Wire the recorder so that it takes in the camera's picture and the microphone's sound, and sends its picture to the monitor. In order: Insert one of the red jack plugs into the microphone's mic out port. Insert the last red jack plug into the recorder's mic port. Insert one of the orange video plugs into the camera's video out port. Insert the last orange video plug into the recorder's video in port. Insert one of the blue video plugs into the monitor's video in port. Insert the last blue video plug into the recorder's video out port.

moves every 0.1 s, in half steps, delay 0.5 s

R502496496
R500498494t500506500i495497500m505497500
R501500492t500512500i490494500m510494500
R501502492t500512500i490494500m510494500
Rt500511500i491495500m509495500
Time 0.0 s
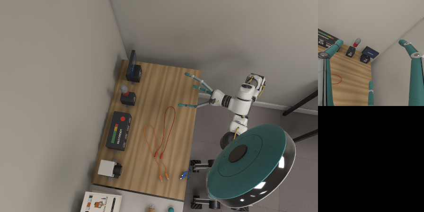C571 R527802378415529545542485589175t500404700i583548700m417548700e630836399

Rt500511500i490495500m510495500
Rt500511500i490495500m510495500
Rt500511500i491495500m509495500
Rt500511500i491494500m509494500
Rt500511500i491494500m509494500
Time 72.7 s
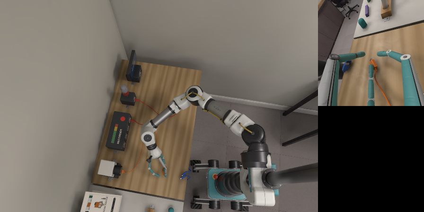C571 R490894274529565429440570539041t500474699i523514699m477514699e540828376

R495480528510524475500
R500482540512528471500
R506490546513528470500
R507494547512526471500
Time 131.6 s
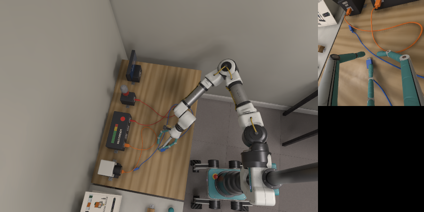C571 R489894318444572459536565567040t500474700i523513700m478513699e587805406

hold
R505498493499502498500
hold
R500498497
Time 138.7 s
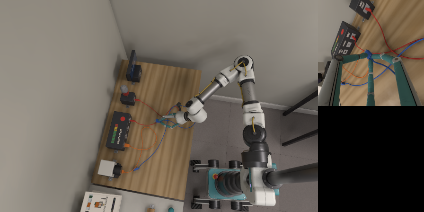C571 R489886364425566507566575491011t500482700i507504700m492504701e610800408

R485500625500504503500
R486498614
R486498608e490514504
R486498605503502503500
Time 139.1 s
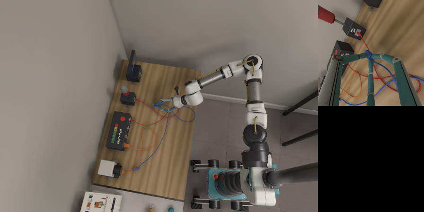C571 R486887392425566509565575490011t500482700i507504700m492504701e618798407

R481500605503504503500
R468504606
R452506590
R436508567
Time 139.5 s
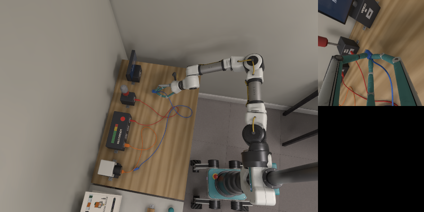C571 R483888415425566509565575488011t500482700i507504700m492504701e616798407

R435506538
R445504516
R463500503
R483496496
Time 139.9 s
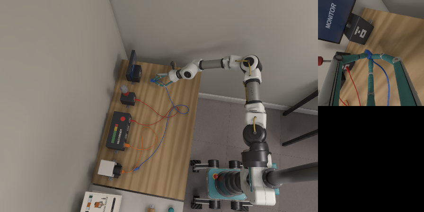C571 R479890436425566511564575487011t500482700i507504700m492504701e611803408

R495492494
hold
hold
hold
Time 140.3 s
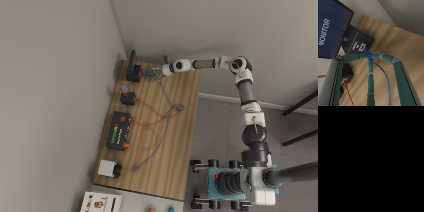C571 R468892444425565511564576488011t500482700i507504700m492504701e599805407

R496490495
R492490497502498499500
R489490496
R492492497
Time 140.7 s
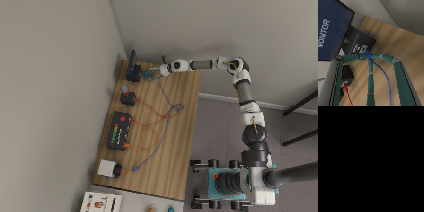C571 R467893444425565511564576488011t500482700i507504700m492504701e598805407

R493490498
R493490498
R489488496
R486486496
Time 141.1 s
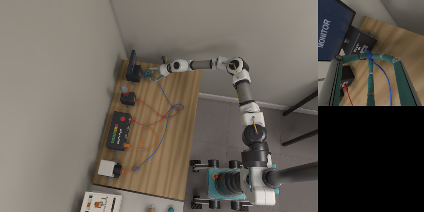C571 R465892444425565511564576489011t500482700i507504700m492504701e597805407

R486486496
R483486496500500500500
hold
R488488495500500500500i493494498m506494498
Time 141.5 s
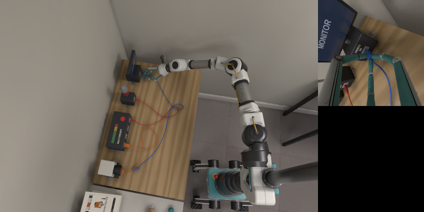C571 R464892444425565511564576489011t500482700i507505700m492505701e595805407

Rm506492498
hold
Ri494492498
hold
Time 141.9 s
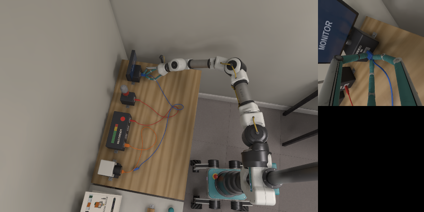C571 R463892445426566511565575489015t500482700i507509701m492509701e594805407

R486486493
R483484493
R478482493
R475482493
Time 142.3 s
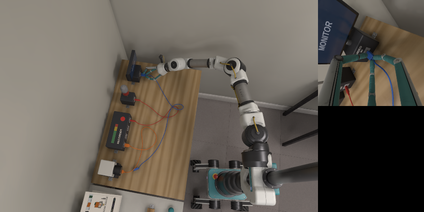C571 R463892445426566511566575489016t500482700i507510701m491510701e594805407

R475484493
R473484494
hold
hold
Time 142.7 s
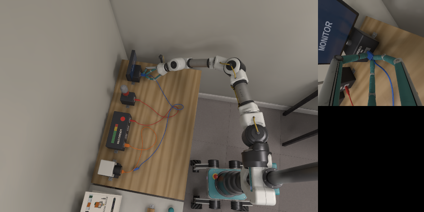C571 R462891445426567511566574489017t500482700i507511701m492511701e593805407

R478484493
hold
hold
R481480493
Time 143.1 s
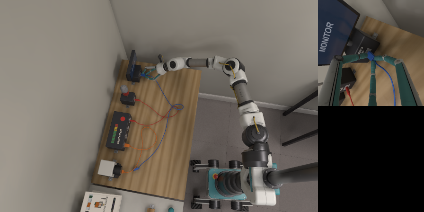C571 R461891445427567511566574488021t500482700i506515701m491515702e591805406

R479476494
R476476494
R473476494
R473478494
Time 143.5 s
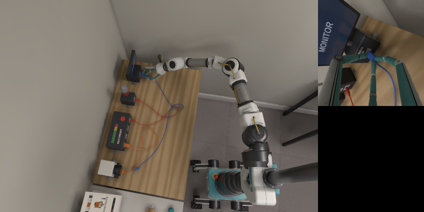C571 R461891445427568511567574488022t500482700i506515701m491515702e591805406

hold
hold
R483488493
R488492492
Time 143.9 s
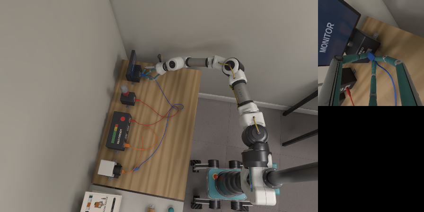C571 R460890445427567511566574488021t500482700i506514701m491514702e591805406

R495496491
R501498492
R505500493
R506500492
R506498492
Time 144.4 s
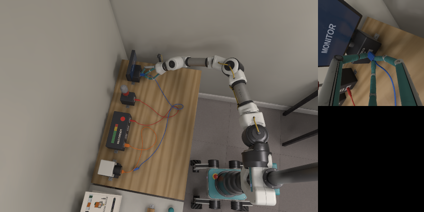C571 R460890445427567511566574489020t500482700i506514701m491514702e591805406

R506496492i494496498m506496498
Ri494499499m505499499
Rm505500499
Rm507500499
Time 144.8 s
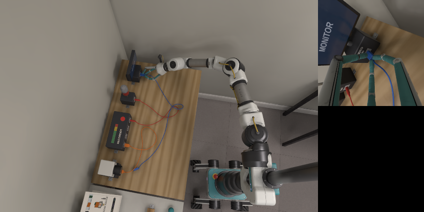C571 R462892445426566511565575489012t500482700i506506701m491506701e593805407

Rm508499499
Rm509499499
R503492495t500505500i505503498m496503498
R506488495t500499500i511507498m489507497
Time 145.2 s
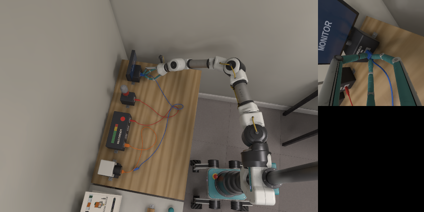C571 R462892445425566511565575489011t500482700i507504701m492504701e594806407

R512480495t500492500i517511497m482511496
R526460490t500489500i514508499m485508499
R539440481i506503500m493504500
R542438445500496500500m499500501
R534448403500492500500m501499501
R517468368500488500500
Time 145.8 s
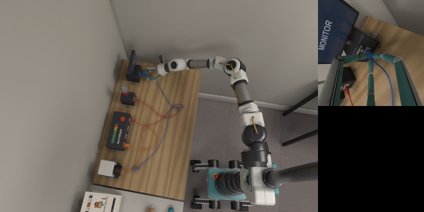C571 R463892444426566511565575489020t500483700i514508699m487508699e595805407

R502482351500488500500
R493492344500488500500
R492496342498486501500
R492498342500486503500
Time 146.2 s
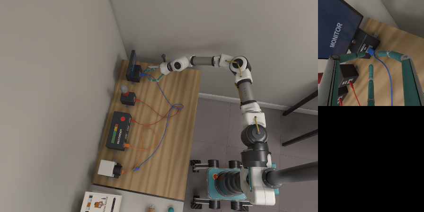C571 R469883439425565510565576489041t500474700i524513699m476514699e606803408

R492498342500486503500
R491498342500488500500
R490498344500488500500
R491498345500488500500
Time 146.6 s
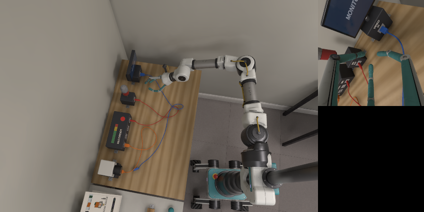C571 R469881413424565505565576494040t500474700i523513699m477513700e608802408

R491500345498486501500e432494496
R491500345498486501500e425492491
R490498346500486503500e416492486
R491500348501488502500e410498483
